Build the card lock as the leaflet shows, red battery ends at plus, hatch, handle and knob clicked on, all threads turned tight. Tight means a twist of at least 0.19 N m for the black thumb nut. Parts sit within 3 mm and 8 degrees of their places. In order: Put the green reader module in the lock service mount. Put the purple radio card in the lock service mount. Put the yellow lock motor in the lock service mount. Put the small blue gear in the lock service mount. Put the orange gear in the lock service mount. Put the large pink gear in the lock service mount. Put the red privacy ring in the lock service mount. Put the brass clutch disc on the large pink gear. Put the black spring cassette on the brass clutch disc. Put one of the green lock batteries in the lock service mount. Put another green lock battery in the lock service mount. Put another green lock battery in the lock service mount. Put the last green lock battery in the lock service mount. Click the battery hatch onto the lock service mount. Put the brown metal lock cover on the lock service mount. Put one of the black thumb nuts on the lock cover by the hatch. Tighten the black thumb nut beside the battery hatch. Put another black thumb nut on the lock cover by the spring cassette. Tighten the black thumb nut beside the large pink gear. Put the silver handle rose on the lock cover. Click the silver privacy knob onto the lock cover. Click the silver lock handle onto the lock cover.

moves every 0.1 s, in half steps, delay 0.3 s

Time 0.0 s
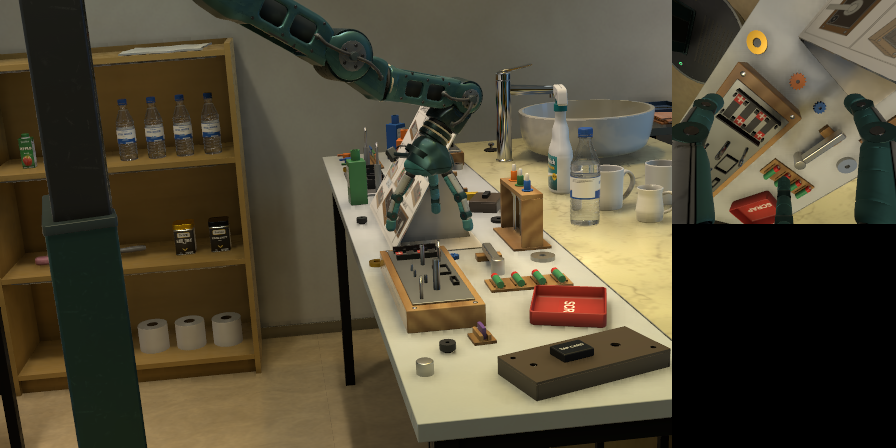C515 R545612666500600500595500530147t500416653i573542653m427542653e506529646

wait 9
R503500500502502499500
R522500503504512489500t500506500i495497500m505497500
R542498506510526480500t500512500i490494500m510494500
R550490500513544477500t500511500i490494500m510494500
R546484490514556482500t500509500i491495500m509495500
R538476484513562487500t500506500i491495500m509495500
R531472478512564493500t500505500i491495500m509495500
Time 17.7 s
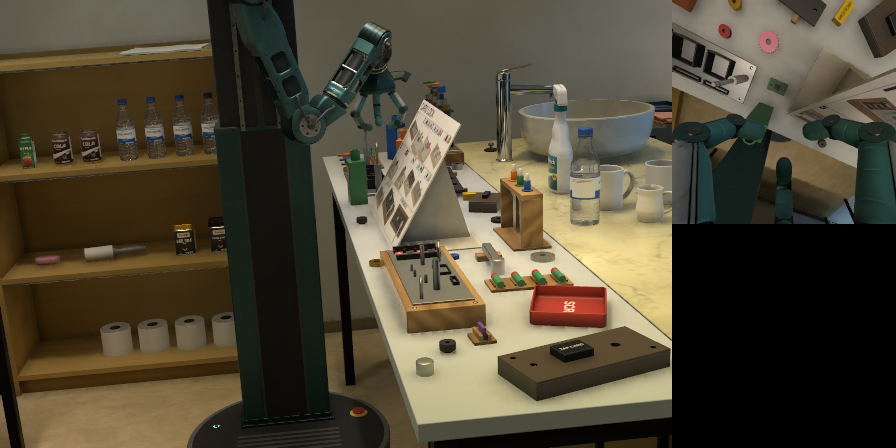C515 R528589805502600503504503400046t500468636i527516637m473516637e483575765

R512616493
R506608495
R503586498
R502562499
R502538499
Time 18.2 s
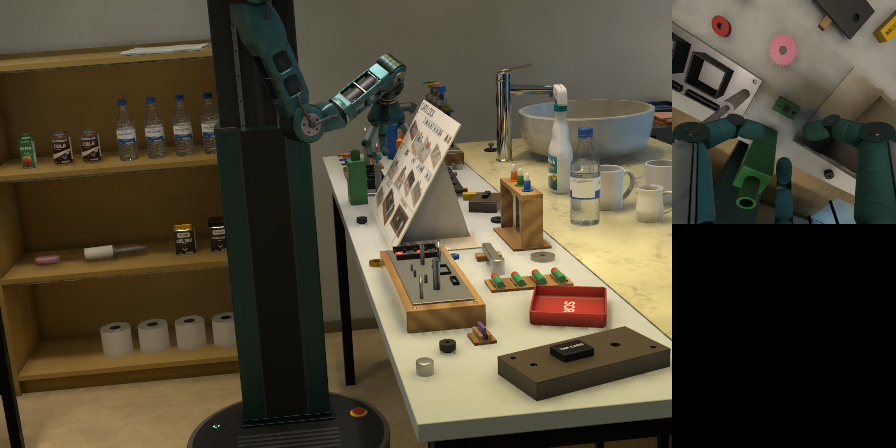C515 R533612812499600500513500401046t500468636i527516637m473516637e480576765

R502522499
R502510499
hold
hold
hold
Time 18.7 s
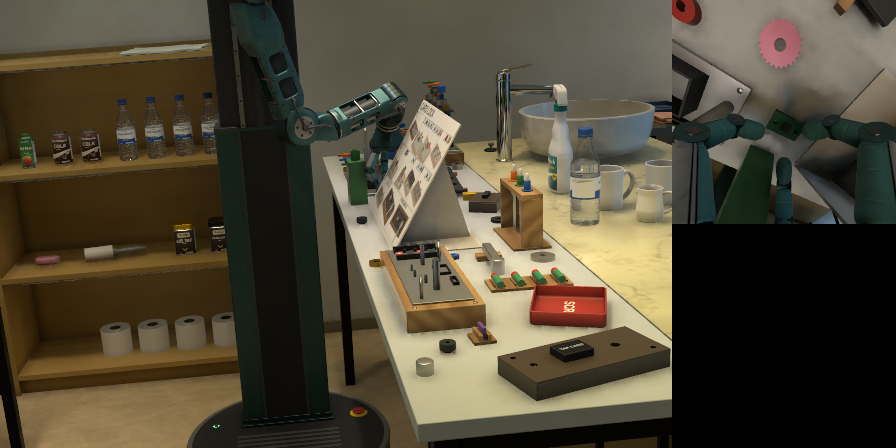C515 R533627812499600500513500401046t500468636i527516637m473516637e477577764

hold
R497502500
R496506498499504498500
R496508498
R497510500
R500510500
R500510500
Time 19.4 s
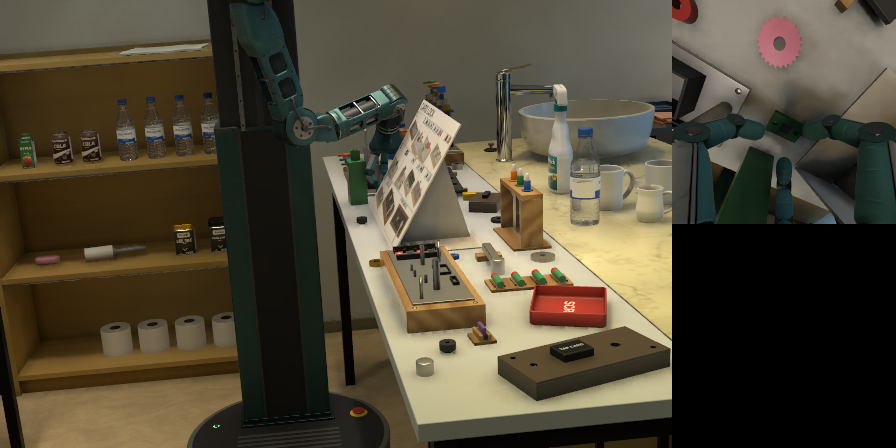C515 R533628812500600500512500401046t500468636i527516637m473516637e477577763

R500510500
R500510500
R500510500
R500510500
R500510500
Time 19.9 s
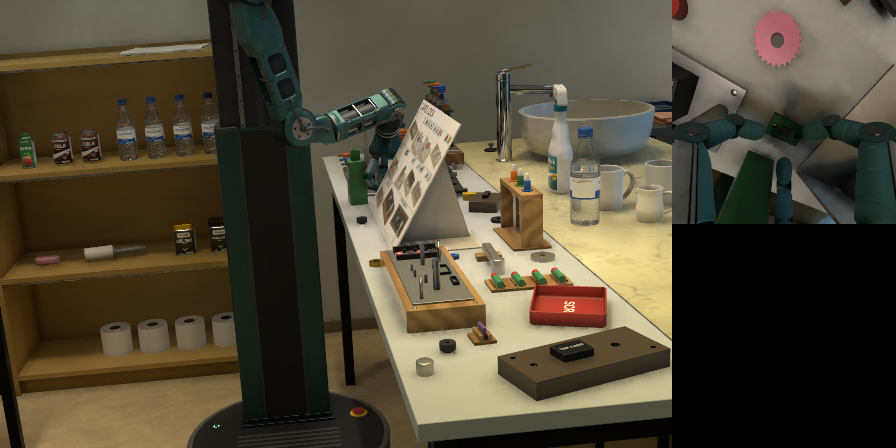C515 R532631812500600500511500401046t500468636i527516637m473516637e476577763

R500510500
R500512500
R500510500
R500510500
R499510498
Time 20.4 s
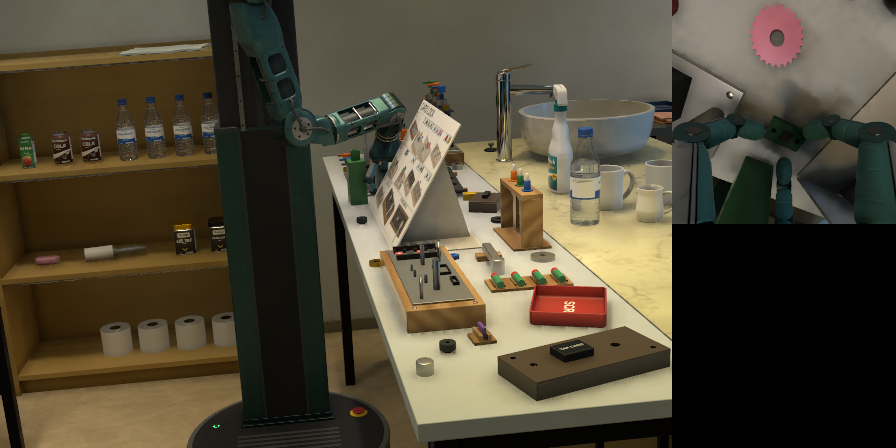C515 R532633812500600500511500401046t500468636i527516637m473516637e476577763

R499512498
R500510500
R500508500
hold
hold
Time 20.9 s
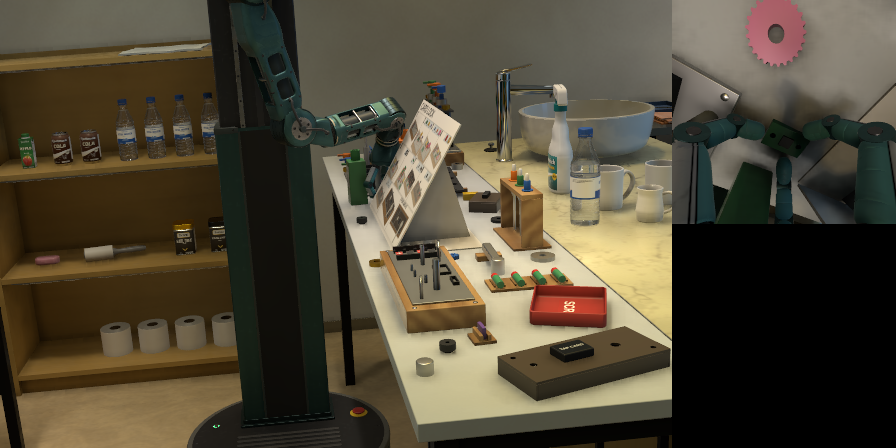C515 R532636811500600500511500401046t500468636i527516637m473516637e476577763

hold
R501504502
R501508502t500502500i497498500m503498500
Rt500504500i495497500m505497500
Rt500504500
Rt500504500i496498500m504498500
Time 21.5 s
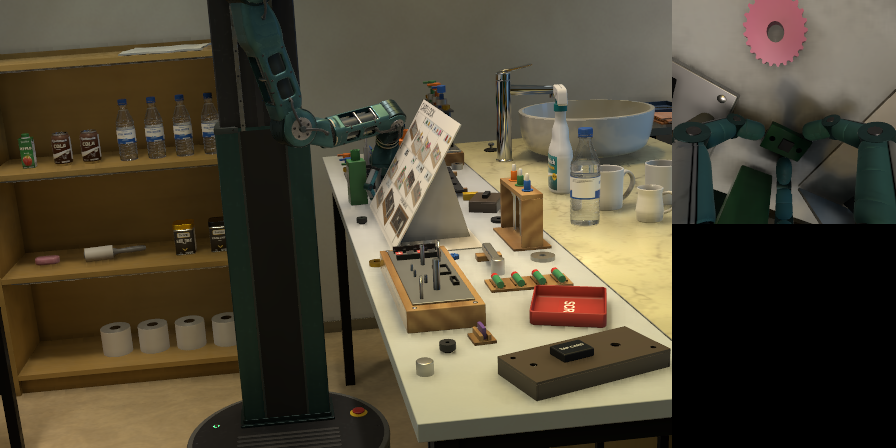C515 R532638812500600500511500401046t500468636i527516637m473516637e476577763

Rt500501500i499500500m501500500
Rt500502499i497498498m503498498
Rt500504497i493496496m507496496
Rt500506497i491495495m509495495
hold
hold
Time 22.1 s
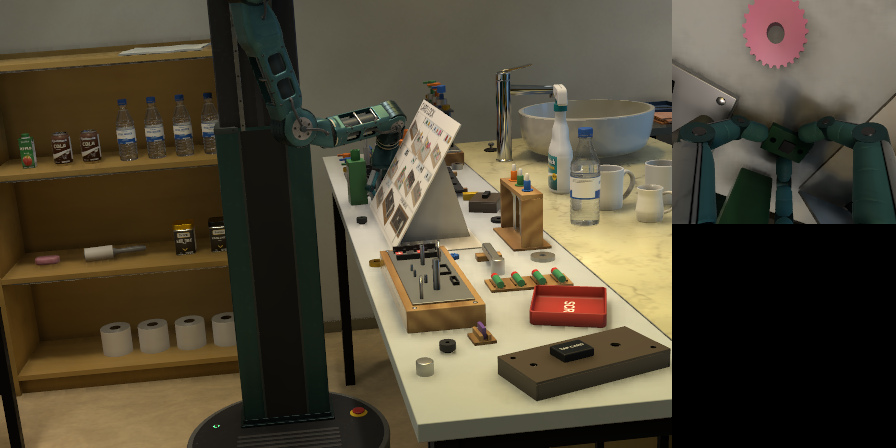C515 R533638812500600500511500401037t500472636i523513636m477513636e476577763

R498500501
R498498501
Ri491495495
R500496500m510495495
R500496500
R500494500t500502499i490495495m510495495
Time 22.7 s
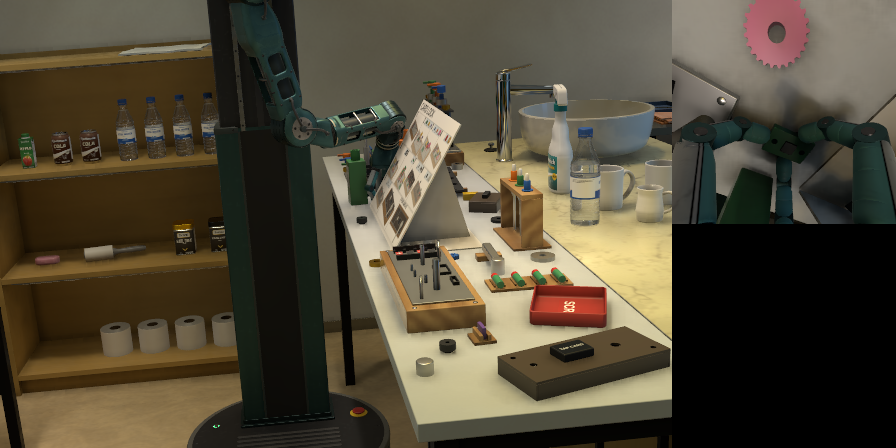C515 R532638812500600500511500401035t500475635i523513636m477513636e476577763

Ri490495495m510495495
Ri490495495m510495495
Ri490496495m510495495
Ri490496495m510495495
R500496500i490496494m510496494
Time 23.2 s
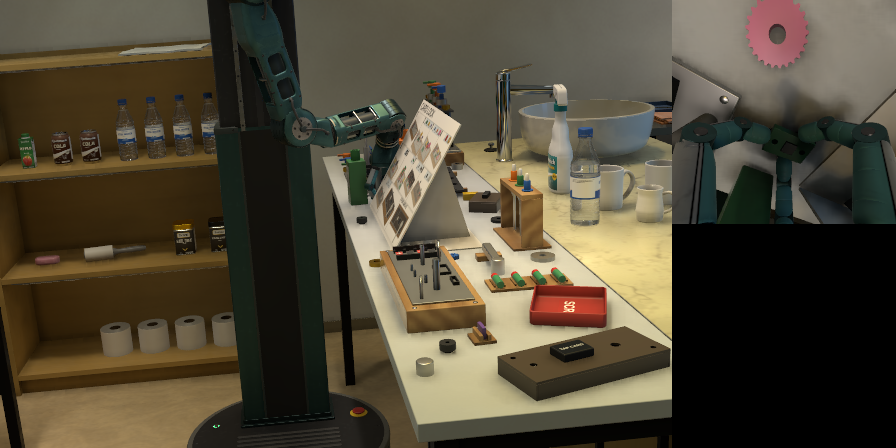C515 R532637812500600500511500401035t500475635i523513636m477513636e476577763

R499478498i490496494m510496494
R500452500501502502500i490496494m510496494
R500422500t500502500i490496495m510496495
R501402502i490496495m510496495
R500392500i490496494m510496494
R500388500i490496494m511496494
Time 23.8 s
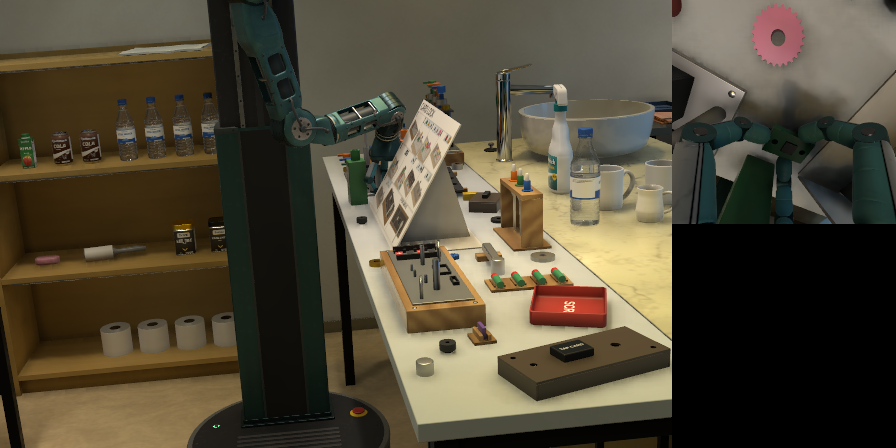C515 R532631812500600500510500401035t500475635i523513636m477513636e476577763

R502386499i489496494m511496494
R503388500i489496494m511496494
R504388505502500499500i489497494m510497494
R509390511506500498500i489497494m510497494
R523396517517494492500i489497494m511497494
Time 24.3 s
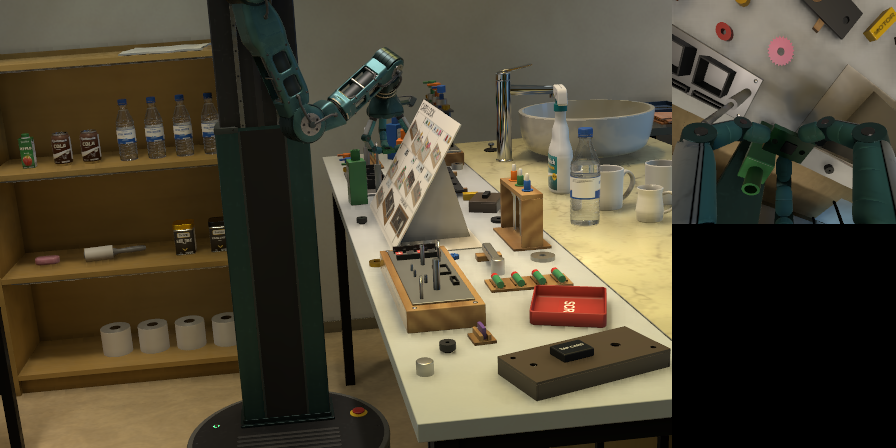C515 R532602812500600501510501401035t500475635i523513636m477513636e481576766

R537404519526486488500i489497494m511496494
R544424509532472483500i489497494m511497494
R549444495535460480500i489497494m511497494
R552456485536454475500i489497494m511497494
R553458484537456472500i489497494m511497494
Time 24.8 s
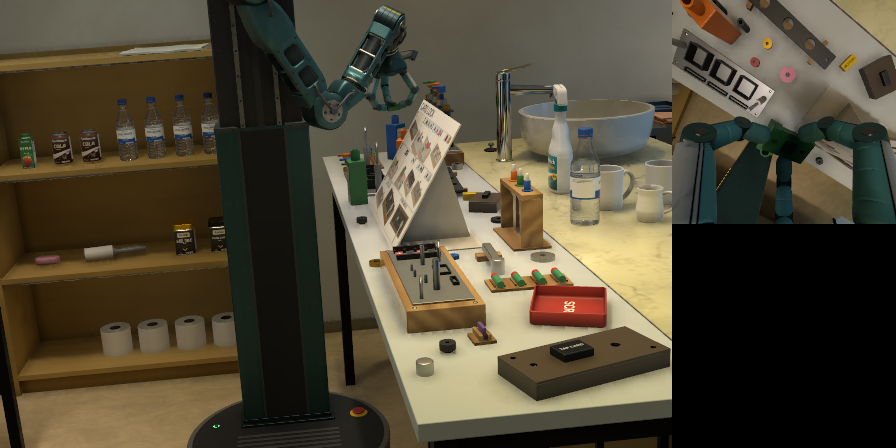C515 R538576816507599514517513402035t500474635i523513636m477513636e494570771

R553456487536458468500i489497494m511497494
R554454489535462463500i489497494m511497494
R559456488530470454500i489497494m511497494
R565464483523478447500i489497494m511497494
R576480474506490442500i489497494m511497494
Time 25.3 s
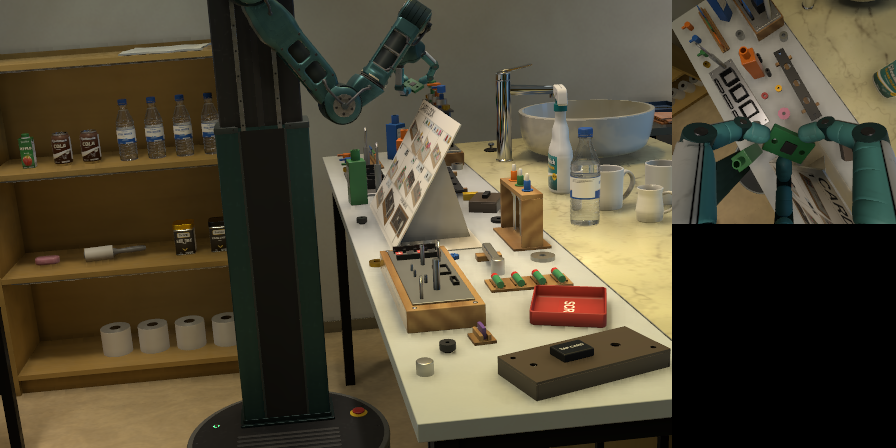C515 R552564813518585549557531424035t500475635i523513636m477513636e504566763

R586496467491500439500t500502500i489497494m511497494
R587508459479506440500i489497494m511497494
R585512453471508442500i488497494m511497494
R579512445463508445500i488497494m511497494
R571510441458506449500i489497494m511497494
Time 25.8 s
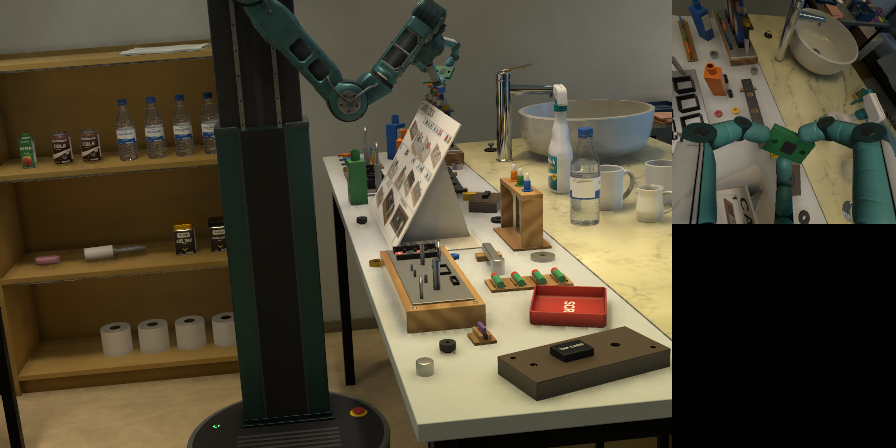C515 R572558807548566558576503435035t500474636i523513636m477513636e508563758

R563506437454504452500i489497494m511497494
R556504435452502456500i489497494m511497494
R545502440453500465500i488497494m511497494
R533502447458498472500t500501499i488497494m511497494
R524500456463496478500i489498494m511497494
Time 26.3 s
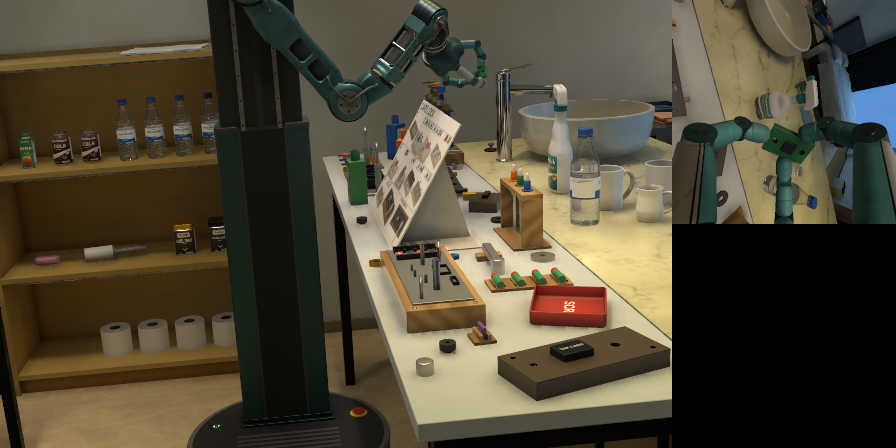C515 R591560791577553534562448441035t500474636i523513636m477513636e508563757

R520500460467498483500i489498494m511498494
R518500461468498484500i489498494m511498494
R516500465469498486500i489498494m511498494
R510500477481498492500i489498494m511498494
R504500492493500498500i489498494m511498494
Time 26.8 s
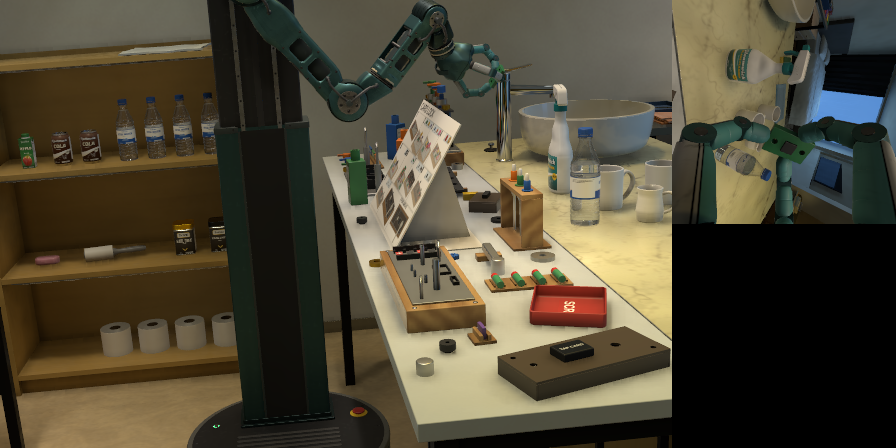C515 R599560778587545520549420466036t500474636i523513636m477513636e508563757

Ri489498494m511498494
Ri489498495m511498495
Ri489498495m511498495
Ri489498494m511498494 B505500500
Ri488498494m512498494 B515500500
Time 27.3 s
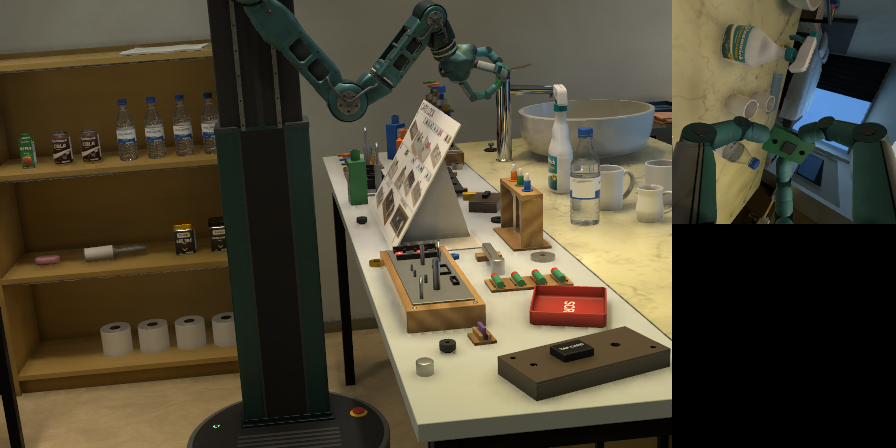C515 R601560774589543516545414476036t500474636i523513636m477513636e508564757

Ri488498494m512498495 B527500500
Ri489498495m511498495 B538500500
Ri489498495m511498495 B547500500
Ri488498494m512498494 B555500500
Ri488498494m512498494 B561500500
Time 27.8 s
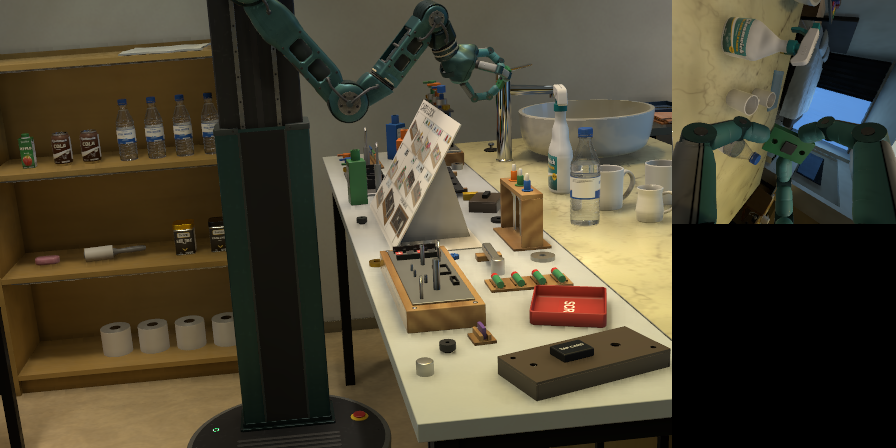C515 R601560768589543515545414476036t500474636i523513636m477513636e508564752

Ri488498494m512498494 B567500500
Ri489498494m512498494 B570500500
Ri489498495m512498495 B572500499
Ri489498494m512498494 B571500499
Ri488498494m512498494 B569500499
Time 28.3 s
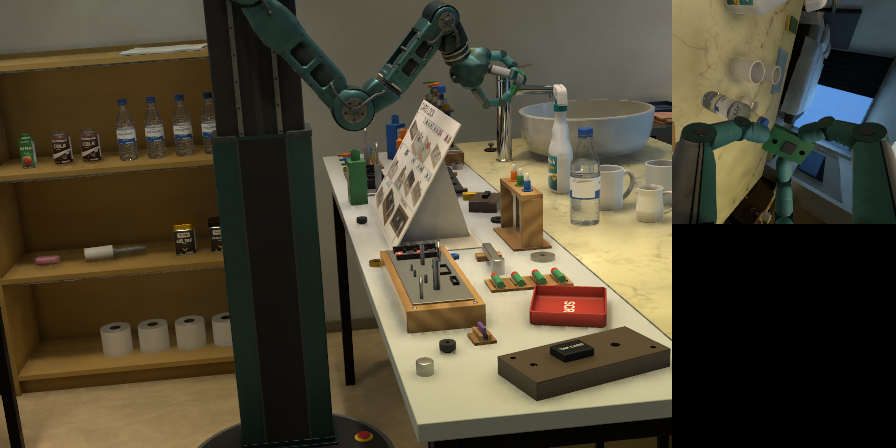C515 R603560737589543515545414476036t500474636i523513636m477513636e510564723

Ri488498494m512498494 B564500500
Ri489498494m512498494 B558500500
Ri489498495m511498495 B551500500
Rt500501500i489498495m511498495 B542500500
Ri489498494m512498494 B532500500
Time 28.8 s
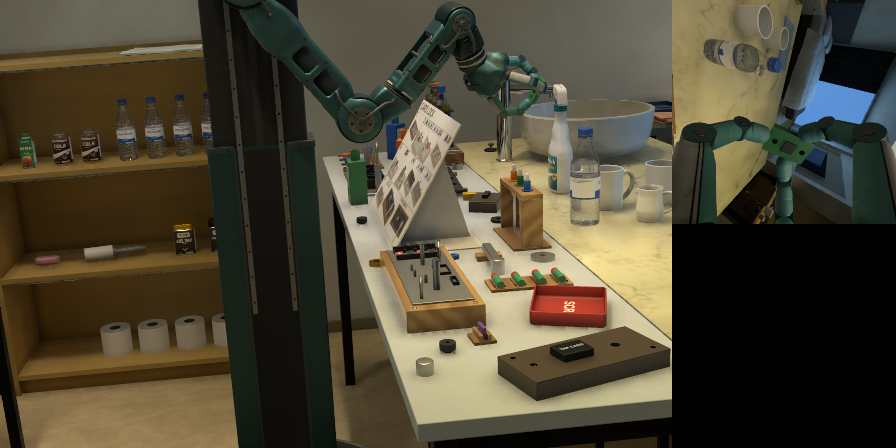C515 R606560701589543515545414475036t500474636i523513636m477513636e513564688

Ri489498494m512498494 B521500500
Ri489498494m511498494 B510500500
Ri489498495m511498495
Ri489498495m511498495
Ri489498495m511498495
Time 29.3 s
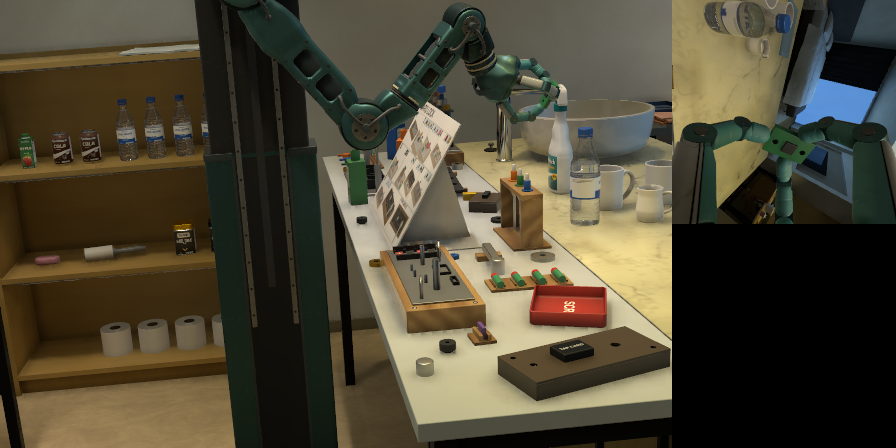C515 R607560683589543516545414475035t500474636i523513636m477513636e514564668

Ri489498494m512498494
Ri489498494m512498494
Ri489498495m511498495
Ri489498495m511498495
Ri489498495m511498495
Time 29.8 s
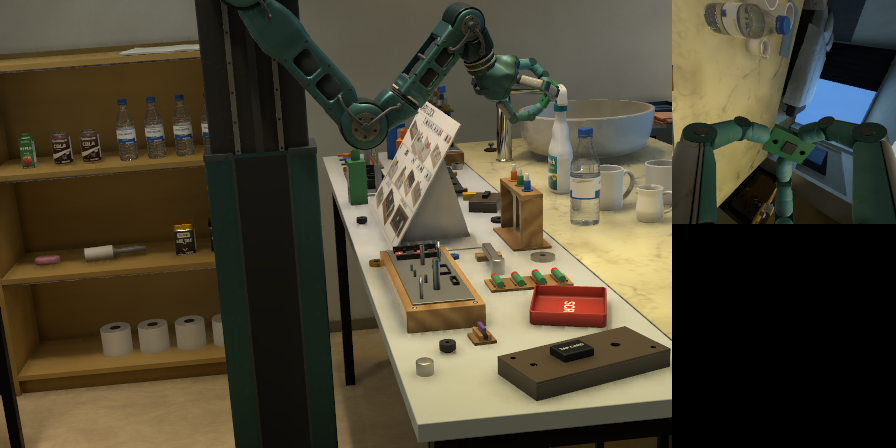C515 R607560684589543515545414475035t500474636i523513636m477513636e514564667

Ri489498494m512498494
Ri489498494m512498494
R501500492494498499500i489498495m511498495
R504498479479496496500i489498495m511498495
R506498465467494493500i489498495m511498495
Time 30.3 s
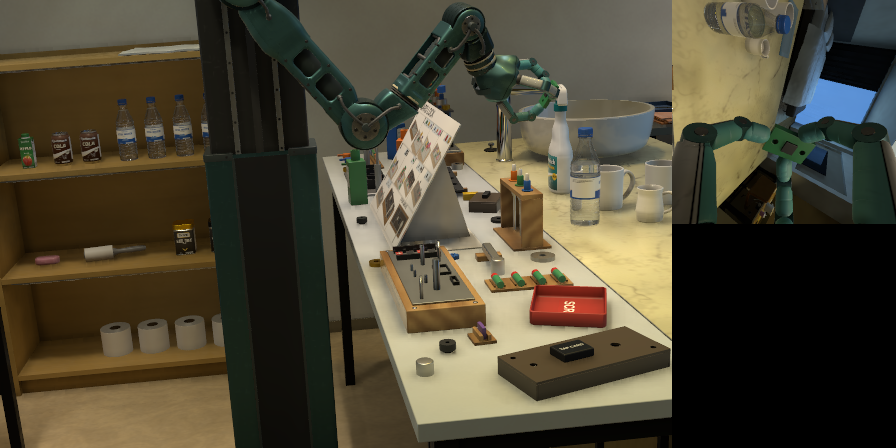C515 R607560684589543515545414475035t500474636i523513636m477513636e514564667

R508498458461494492500i489498494m512498494
R506500452457494493500i489498494m512498494
R503500445451494495500i489498495m511498495
R500502437444492500500i489498495m511498495
R495502431441492505500i489498495m511498495
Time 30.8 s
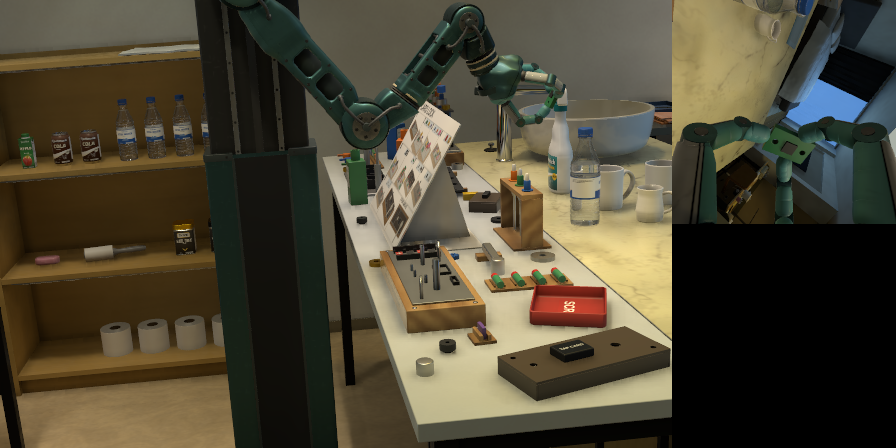C515 R608560677590542509542409498035t500474636i523513636m477513636e514563667

R488502429439492509500i489498494m512498494
R481502429438494515500i489498494m512498494
R474504427439494519500i489498495m511498495
R467502427441496525500i489498495m511498495
R460504428443498531500i489498495m511498495
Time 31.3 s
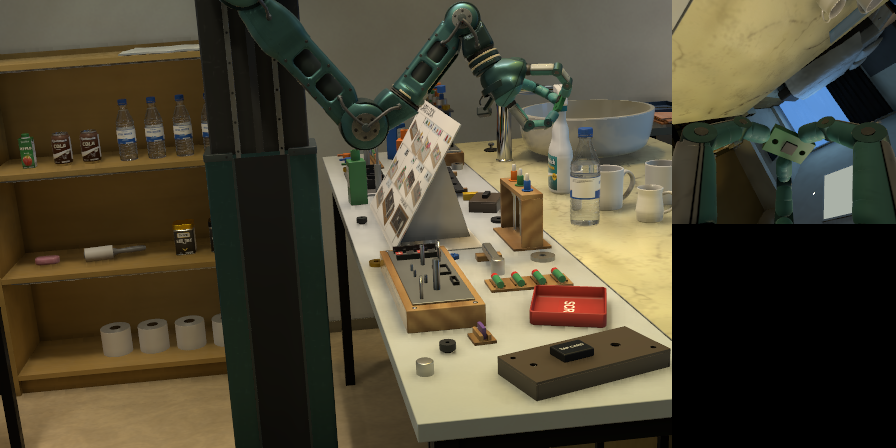C515 R607560659589546495543422545035t500474636i523513636m477513636e514564667

R452504431447498536500i489498494m512498494
R443512435450498540500i489498494m512498494
R432524441458496547500i489498495m511498495
R426542453469492549500i489498495m511498495
R426562469482486549500i489498495m511498495
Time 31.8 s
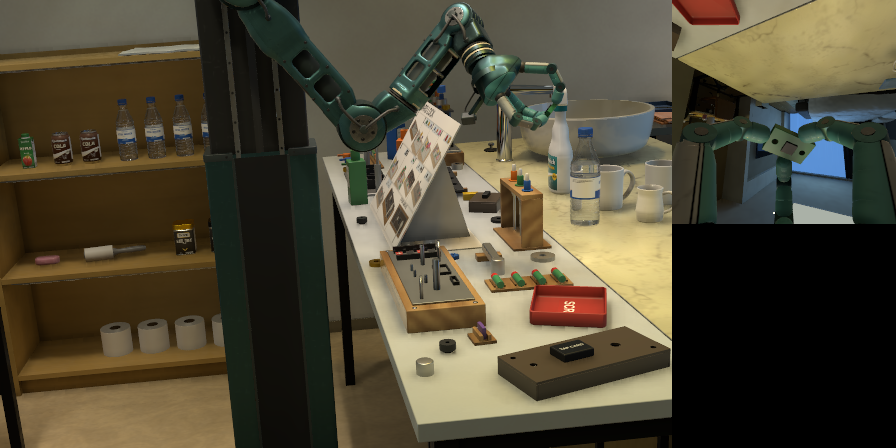C515 R596562640575560472555466576035t500474636i523513636m477513636e513564667

R428576485494482545500i489498494m512498494
R428582492503480543500i489498494m512498494
R426582496508480540500i489498495m511498495
R426580499511480537500i489498495m511498495
R423578498512482536500i489498495m512498495
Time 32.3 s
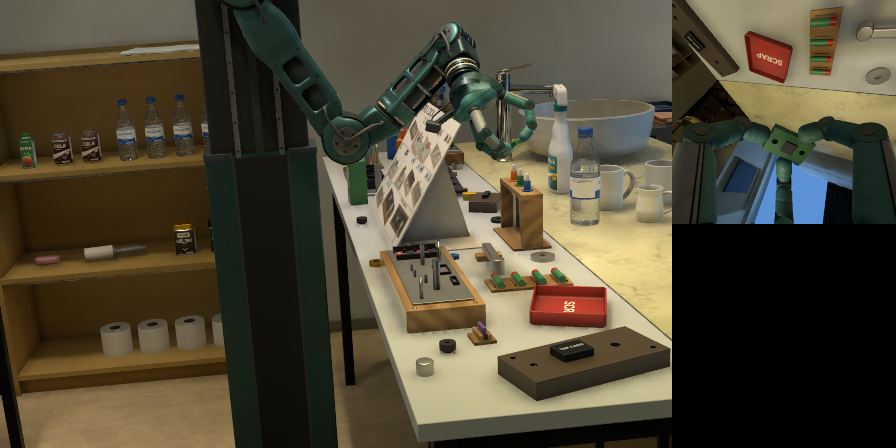C515 R577576632550580467551504586035t500474636i523513636m477513636e505569665

R420574498514482535500i489498494m512498494
R416570499516482533500i489498494m512498494
R413566498516484533500i489498494m512498494
R412562497517484532500i489498495m511498495
R411560495520484533500i489498495m511498495
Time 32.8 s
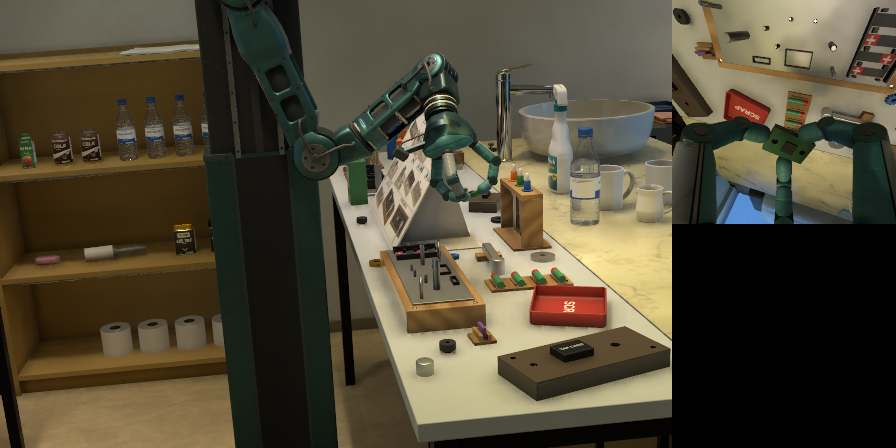C515 R556597632526595483534508594035t500474636i523513636m477513636e491575662

R420558488516476528500t500504497
R447556473508464517500
R472550463502460506500
R488544471501472502500t500501499
R496536485500486500500t500501500
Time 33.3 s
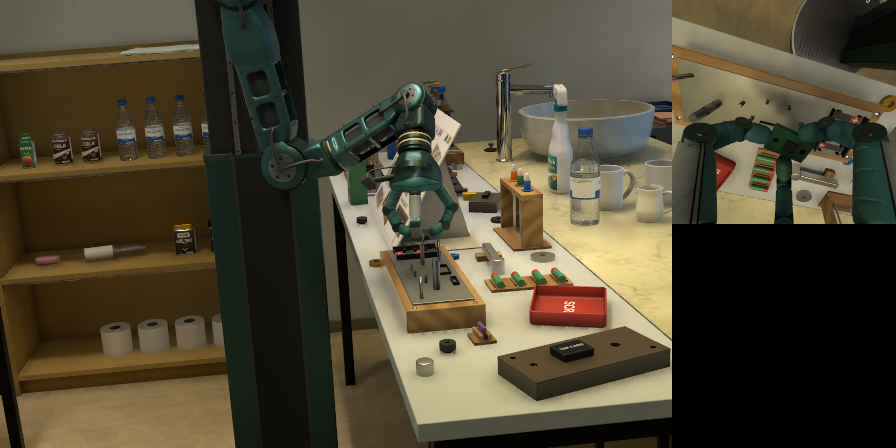C515 R534613631501600500515500599034t500476635i523513636m477513636e477579661

R501526494499494498500
R502516499
hold
hold
hold
